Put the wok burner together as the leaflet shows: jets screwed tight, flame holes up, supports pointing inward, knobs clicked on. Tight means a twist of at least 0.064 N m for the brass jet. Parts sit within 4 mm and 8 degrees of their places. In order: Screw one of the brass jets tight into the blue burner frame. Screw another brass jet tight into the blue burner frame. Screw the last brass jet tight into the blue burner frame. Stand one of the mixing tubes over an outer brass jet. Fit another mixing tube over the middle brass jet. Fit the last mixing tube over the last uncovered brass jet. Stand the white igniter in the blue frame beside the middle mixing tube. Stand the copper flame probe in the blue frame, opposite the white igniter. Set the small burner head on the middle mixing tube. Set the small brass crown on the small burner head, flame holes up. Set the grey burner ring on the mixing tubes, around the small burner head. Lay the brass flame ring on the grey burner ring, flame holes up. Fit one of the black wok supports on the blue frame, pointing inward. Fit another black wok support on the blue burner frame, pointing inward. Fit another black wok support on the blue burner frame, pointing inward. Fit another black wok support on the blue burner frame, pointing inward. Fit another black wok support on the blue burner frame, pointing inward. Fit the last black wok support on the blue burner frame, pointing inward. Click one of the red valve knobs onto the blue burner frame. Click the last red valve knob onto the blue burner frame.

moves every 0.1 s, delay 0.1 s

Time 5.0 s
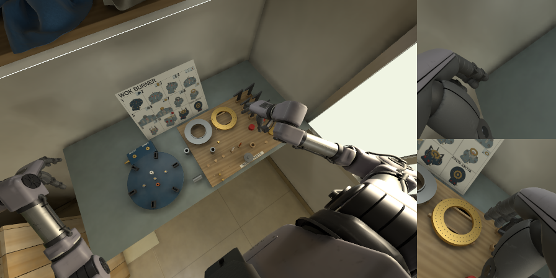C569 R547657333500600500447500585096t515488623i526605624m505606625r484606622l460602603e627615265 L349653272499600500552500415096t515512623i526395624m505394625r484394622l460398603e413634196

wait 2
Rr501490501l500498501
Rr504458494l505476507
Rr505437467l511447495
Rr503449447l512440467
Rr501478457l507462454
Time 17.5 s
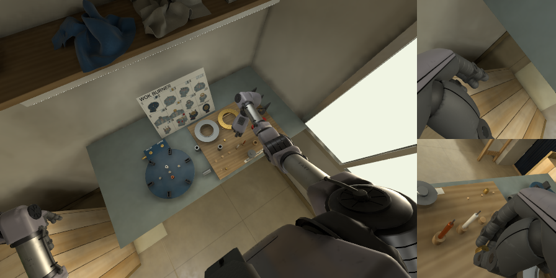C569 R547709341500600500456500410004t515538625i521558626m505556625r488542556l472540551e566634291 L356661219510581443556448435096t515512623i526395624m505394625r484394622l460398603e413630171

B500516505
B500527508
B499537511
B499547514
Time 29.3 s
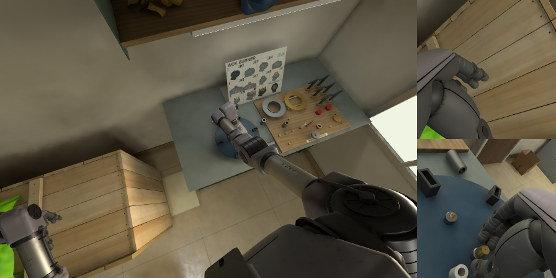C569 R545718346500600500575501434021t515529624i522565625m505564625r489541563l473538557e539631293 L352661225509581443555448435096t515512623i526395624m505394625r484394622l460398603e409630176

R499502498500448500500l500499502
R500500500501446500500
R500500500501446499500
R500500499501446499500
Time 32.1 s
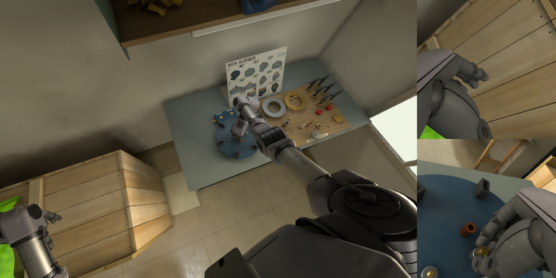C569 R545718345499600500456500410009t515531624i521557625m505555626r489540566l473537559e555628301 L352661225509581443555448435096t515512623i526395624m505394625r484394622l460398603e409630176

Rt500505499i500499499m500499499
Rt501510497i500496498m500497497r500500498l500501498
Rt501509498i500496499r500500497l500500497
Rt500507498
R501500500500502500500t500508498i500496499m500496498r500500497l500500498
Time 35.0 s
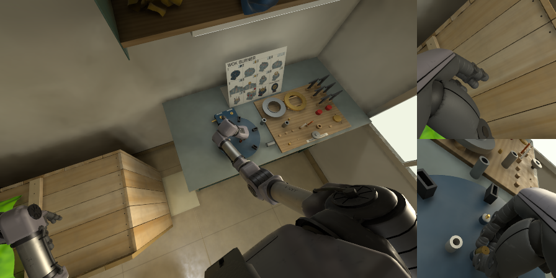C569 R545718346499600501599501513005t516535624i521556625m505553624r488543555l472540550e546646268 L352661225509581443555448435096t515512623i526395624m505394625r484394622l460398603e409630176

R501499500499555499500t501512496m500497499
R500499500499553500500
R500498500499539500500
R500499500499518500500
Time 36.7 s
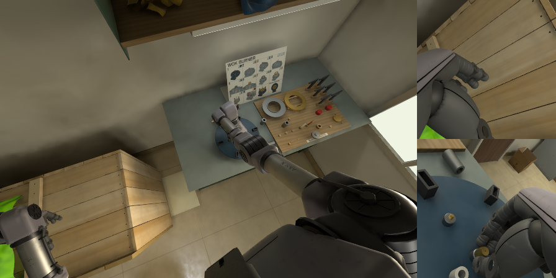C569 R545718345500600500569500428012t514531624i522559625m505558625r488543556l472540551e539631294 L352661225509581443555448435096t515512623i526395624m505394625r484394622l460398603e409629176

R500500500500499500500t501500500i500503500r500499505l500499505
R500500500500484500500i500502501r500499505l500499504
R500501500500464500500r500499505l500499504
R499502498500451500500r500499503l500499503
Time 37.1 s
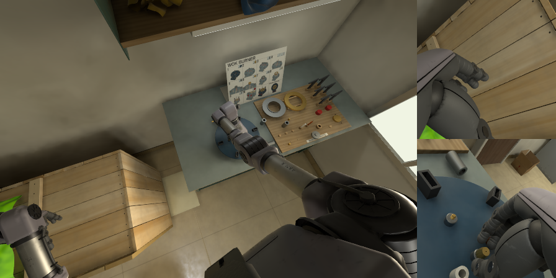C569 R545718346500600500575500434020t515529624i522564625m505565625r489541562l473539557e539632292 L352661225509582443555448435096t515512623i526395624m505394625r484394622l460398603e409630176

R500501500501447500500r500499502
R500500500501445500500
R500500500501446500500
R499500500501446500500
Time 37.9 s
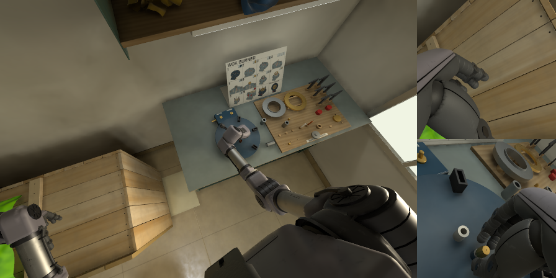C569 R545718346500600499571501571020t515529624i522565626m505565625r489540566l473538560e556650255 L352661225509581443555448435096t515512623i526395624m505394625r484394622l460398603e409629176

R500499499501445501500
R500499500501447501500
R500499500501448501500
R501499501501448501500
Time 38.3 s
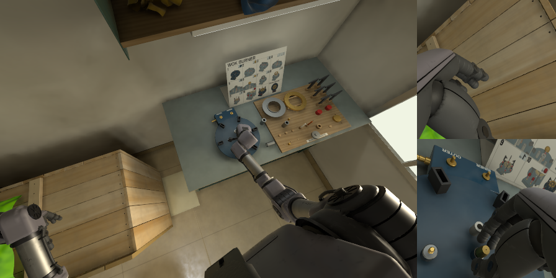C569 R544718345501600499490501600020t515529624i522565626m505565625r489540566l473538560e576649248 L352661225509581443555448435096t515512623i526395624m505394625r484394622l460398603e409629176

R501499500501449502500
R500499500500448502500
R500499501500446501500
R500499501500446501500
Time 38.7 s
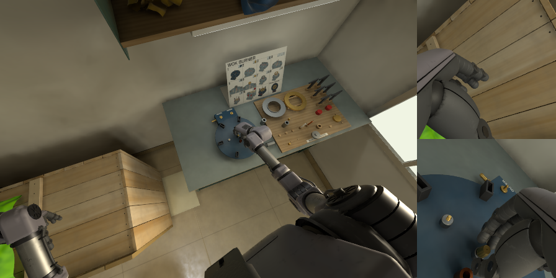C569 R545718345501600500433501574020t515529624i522565626m505564625r489540566l473538560e586646255 L352661225509581443555448435096t515512623i526395624m505394625r484394622l460398603e409629176

R500499501499446501500
R500498500499445501500
R499498501499445501500
R500499501499445501500t500502500i500495499m500497500
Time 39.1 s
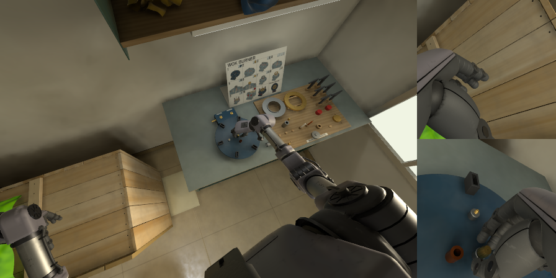C569 R545718345501600501400501496020t515529624i522565626m505565625r489540566l473538560e583640278 L352661225509581443555448435096t515512623i526395624m505394625r484394622l460398603e409630176

R500499501499445501500t500504500i499494499m500495500
R500498501499446500500i499494500m500495500
R500499500499445499500t500503500i500496500m500495500
R498498500499458499500t500503500i500496500m500495500
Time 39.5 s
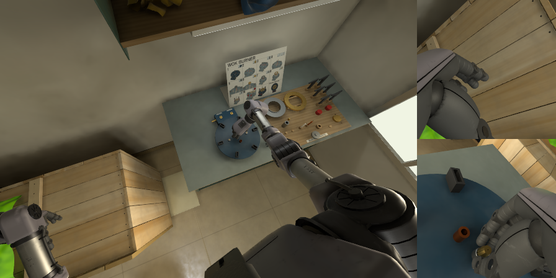C569 R545718345499600501432500427011t515533624i521559625m505560625r489540566l473538560e562632297 L352661225509581443555448435096t515512623i526395624m505394625r484394622l460398603e409630176

R498498499499477499500i500499500m500499500
Rt500502499i500499499m500499499
Rt500507497i500496498m500498498r500500498l500500498
Rt501513496i499494498m500495497r500500497
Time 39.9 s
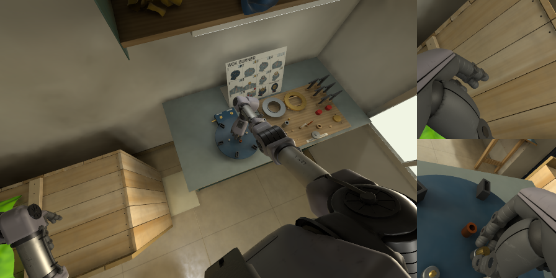C569 R545718345499600500456500410009t515533624i521558625m505557625r489540566l473538560e555627302 L352661225509581443555448435096t515512623i526395624m505394625r484394622l460398603e409630176

Rm500495498l500500497
Rr500500497
Rt501513496i500494498m500495498r500500497l500500498
Rl500500498
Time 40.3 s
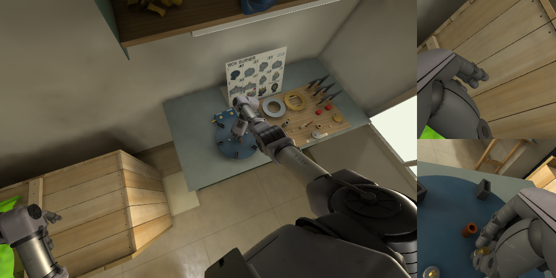C569 R545718345500600500456500410007t515534624i521556625m505556624r489540562l473538556e554627302 L352661225509581443555448435096t515512623i526395624m505394625r484394622l460398603e409629176

R500500500500511500500r500500497l500500498
R500500500500531500500l500500498
R500500500500546500500r500501497l500501498
R500500500500552501500
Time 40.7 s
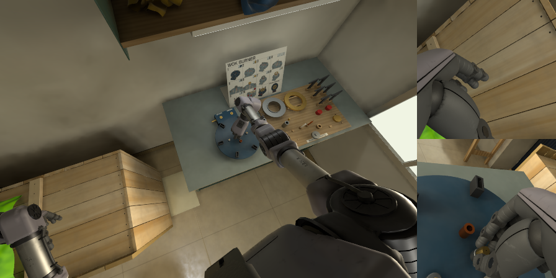C569 R545718345500600500439500421006t515535624i521556625m505555624r489540559l473538554e561631298 L352661225509581443555448435096t515512623i526395624m505394625r484394622l460398603e409629176

R499500500500553501500
R499500500500553501500t503512496i499494498m500495498r500501499l500501498
R499500500501554501500
R499500500501555501500
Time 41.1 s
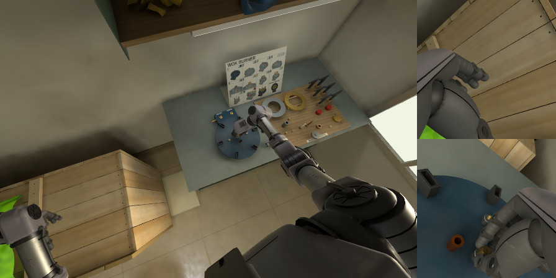C569 R545718345501600499400501493005t514535624i521556625m505555624r488541557l472539552e585640275 L352661225510582443555448435096t515512623i526395624m505394625r484394622l460398603e409629176

R500500501501554501500t503513496r500501499l500501499
R500500501501554501500
R500500501502555500500
R500500501502553500500
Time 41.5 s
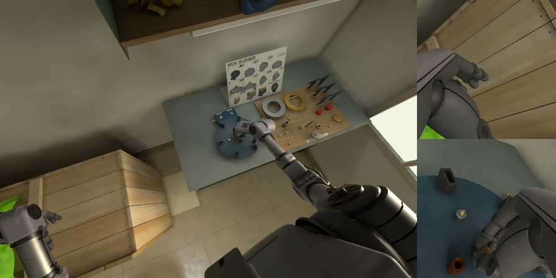C569 R545718345500600498424501565005t515536624i521556625m505555624r488543556l472540551e587645257 L352661225509581443555448435096t515512623i526395624m505394625r484394622l460398603e409629176

R500500501501552500500
R499500501501552499500
R499500501501552498500
R500500501501553498500
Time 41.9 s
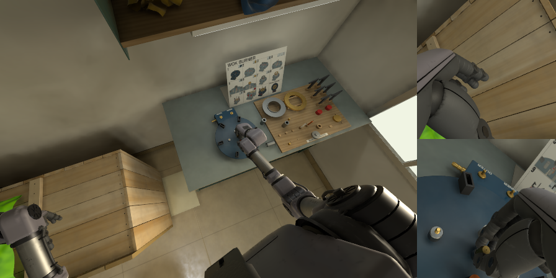C569 R544718345499600499480501598005t515536624i521556625m505555624r488543556l472540551e577649249 L352661225509581443555448435096t515512623i526395624m505394625r484394622l460398603e409630176

R500500501500553499500
R500500501500555499500
R501500501500554498500
R501500501500554498500
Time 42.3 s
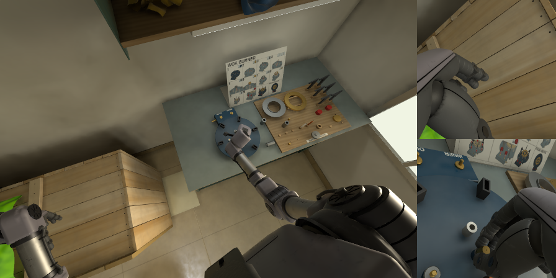C569 R544718346498600499553502585005t515536624i521556625m505555624r488543556l472540551e561650251 L352661225509581443555448435096t515512623i526395624m505394625r484394622l460398603e409630176

R501499501500554499500
R501499500499555499500
R501500500499555499500
R501500500498554499500
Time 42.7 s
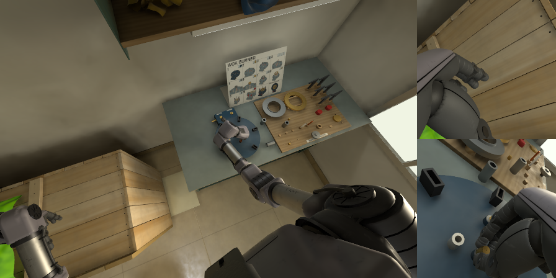C569 R545718346498600501598502522005t515536624i521556625m505555624r488543556l472540551e548647266 L352661225509581443555448435096t515512623i526395624m505394625r484394622l460398603e409630176

R501499500498554499500
R501499500498554499500
R501499499499548499500
R501499499499529500500
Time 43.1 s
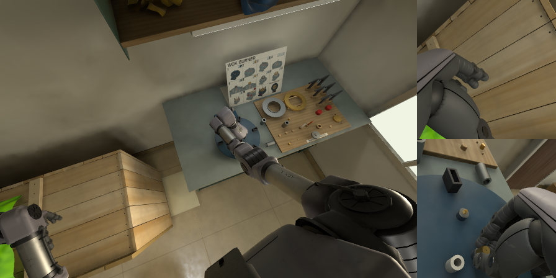C569 R545718346499600501585501448005t515536624i521556625m505555624r488543556l472540551e540636287 L352661225509581443555448435096t515512623i526395624m505394625r484394622l460398603e409630176

R501499499
R501499499499502500500t502511496
Rt501509497i500495498m500497499
Rt501510497
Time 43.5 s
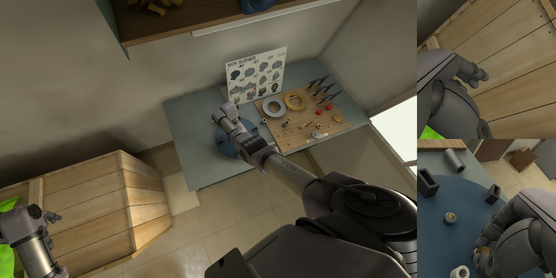C569 R545718346500600500569501428005t515535624i521556625m505555624r488543556l472540551e539631294 L352661225509581443555448435096t515512623i526395624m505394625r484394622l460398603e409629176

Rt501507498i500496499m500498499
Rt500502500i500499500m500499500
Rt501500500i500501500m500500499
Rm500501500
Rt500500499i500501500
R500500500t500500499i500502500m500502500
Rt500497500i500504500m500505500
Rt500495500i501506500m500507500r500499504l500499503
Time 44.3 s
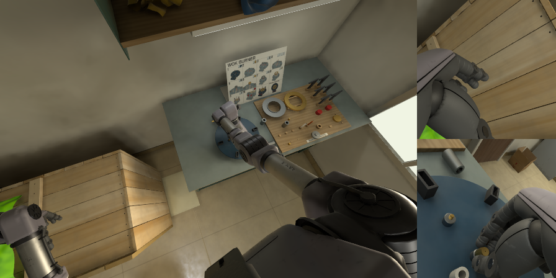C569 R545718345500600500569500428010t515532624i521558625m505557624r488543556l472540551e539630295 L352661225509581443555448435096t515512623i526395624m505394625r484394622l460398603e409630176

Rr500498506l500499504
Rt500498500i500504500m500504501r500497507l500499505
R500500500500493500500t500501500r500499505l500499505
R500500501500474500500r500500504l500499504
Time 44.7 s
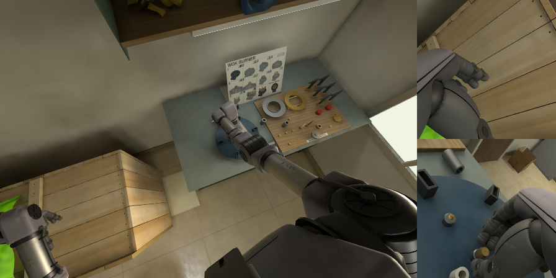C569 R545718345500600500569500428020t515528624i522563625m505563625r489540562l473539554e539630295 L352661225509581443555448435096t515512623i526395624m505394625r484394622l460398603e409629176

R499501500500456500500l500499503
R499501499501448500500
R500500500501447500500r500500501
R500500500501446500500
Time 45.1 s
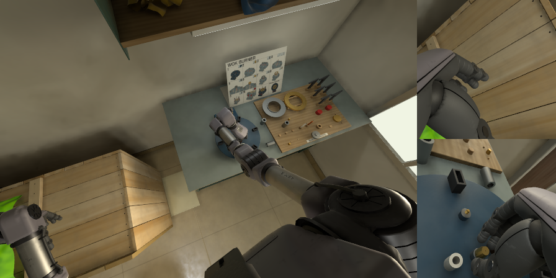C569 R545718346499600500596501473020t515529624i522565625m505564625r489540565l473538559e542640280 L352661225509581443555448435096t515512623i526395624m505394625r484394622l460398603e409630176

R499500500501445500500
R499500500501445500500
R500500500501445500500
R500500501501445500500
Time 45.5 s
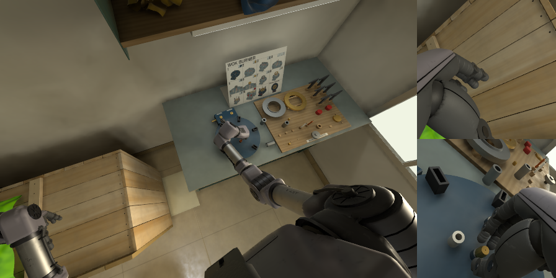C569 R545718346500600499588501547020t515529624i522565625m505564625r489540566l473538559e551648260 L352661225509581443555448435096t515512623i526395624m505394625r484394622l460398603e409629176

R500500500501446501500
R499499500501446501500
R500499500502446501500
R501499500501448502500
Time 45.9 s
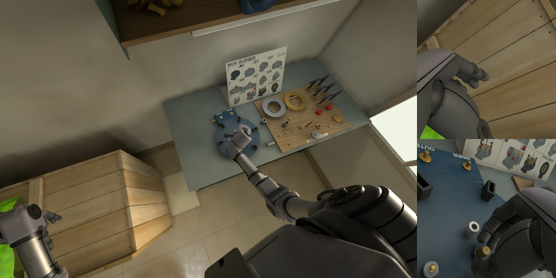C569 R544718345501600498528501596020t515529624i522565625m505564625r489540566l473538559e566650248 L352661225509581443555448435096t515512623i526395624m505394625r484394622l460398603e409629176

R501499500501448501500
R500499501501448501500
R500499501500448501500
R500498501500448502500
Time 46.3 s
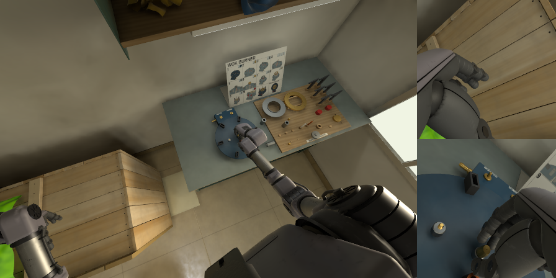C569 R544719345501600500455501589020t515529624i522565625m505564625r489540566l473538559e581648251 L352661225509581443555448435096t515512623i526395624m505394625r484394622l460398603e409629176

R500499501499446502500
R499499501499445501500
R500498501500446501500
R500498501499445501500
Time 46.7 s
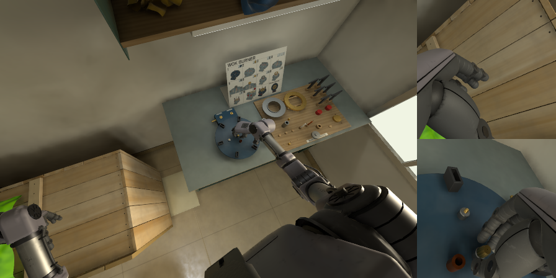C569 R545719345501600500406501534020t515529624i522565625m505564625r489540566l473538559e589642266 L352661225509581443555448435096t515512623i526395624m505394625r484394622l460398603e409630176

R500498501499445501500t500501500i500499500m500498500
R499498502499446501500t500504500i500496500m500495500
R500499500499447500500m500495500
R500499501499448500500t500504500i500496500m500495500
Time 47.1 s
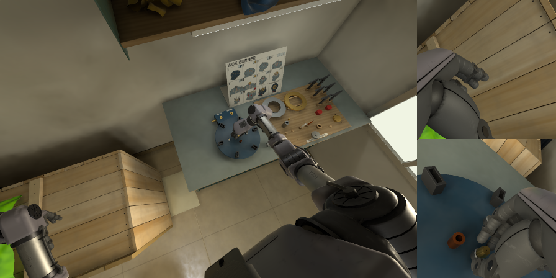C569 R545719345500600501409501458017t515531624i522563625m505562625r489540566l473538559e576638286 L352661225509581443555448435096t515512623i526395624m505394625r484394622l460398603e409630176

R499498501499451499500t500503500i500496500m500495500
R499498500499465499500t500503500i500496500m500497500
R499498499t500504500i500496500m500500499
R500499499499497499500t500501500i500499500m500499500
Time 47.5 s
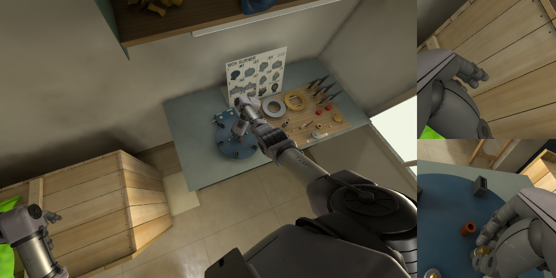C569 R545718345499600501454500411009t515534624i521559625m505557626r489540566l473538559e556628301 L352661225509581443555448435096t515512623i526395624m505394625r484394622l460398603e409630176

R500500499t500507498i500497499m500496498r500500499
Rt501512496i500496498m500493498r500500497l500500497
Rt501511496m500495498
Rr500500497
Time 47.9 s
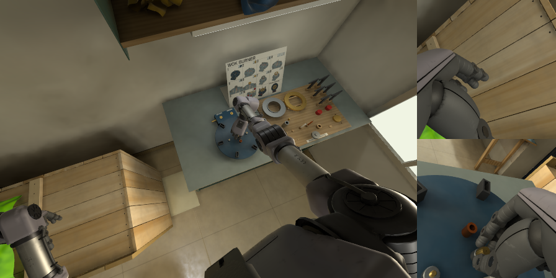C569 R545718345500600500456500410007t515534625i521557625m505556625r489540565l473538558e554627303 L352661225509581443555448435096t515512623i526395624m505394625r484394622l460398603e409630176

Rr500500497l500500498
R500500500500501500500t502511497m500495498l500500498
R500500500500515500500r500500497l500500498
R500501500500534500500t502513496l500501498
